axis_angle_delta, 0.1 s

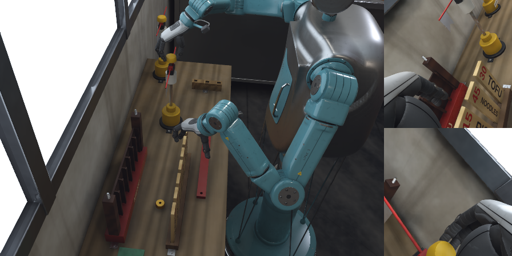R 519 -120 326, 2 1 -100, 96 27 2, 33, tips 15 21 125, 21 69 126, 4 70 125. L 398 230 228, 0 0 -100, -82 57 0, 96, tips 15 12 123, 21 -106 124, 4 -106 125. Base. Camera 349 1058 1065, 5 -74 -68, -99 -10 4

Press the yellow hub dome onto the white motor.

right position: 0.0 0.0 -0.8; rotation: 0.44 0.90 -0.02 0.5; gripper: 1.9; thumb: 0.2 2.7 -0.7; index: -0.1 -1.8 -0.5; middle: 0.1 -1.0 -0.3
left position: 0.0 0.0 0.0
base: 0.0 0.0 0.0
